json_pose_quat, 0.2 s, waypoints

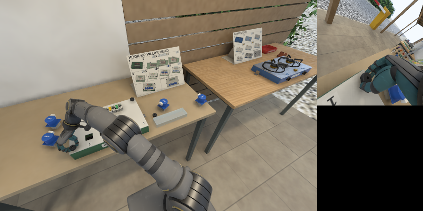R 471 362 80, 0 -1 -100, -33 94 -1, 24, tips 13 21 105, 18 57 106, 3 57 105. Base. Camera 14 125 665, 64 -30 -70, -43 -90 0
{"arm": {"position": [0.471, 0.362, 0.080], "rotation": [0.001, 0.168, -0.986, 0.004], "gripper": 0.024, "thumb": [0.013, 0.021, 0.105], "index": [0.018, 0.057, 0.106], "middle": [0.003, 0.057, 0.105]}, "base": [0.000, 0.000, 0.000]}

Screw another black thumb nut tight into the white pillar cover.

{"arm": {"position": [0.471, 0.362, 0.079], "rotation": [0.002, 0.074, -0.997, 0.004], "gripper": 0.008, "thumb": [0.013, 0.021, 0.104], "index": [0.018, 0.056, 0.106], "middle": [0.003, 0.052, 0.105]}}
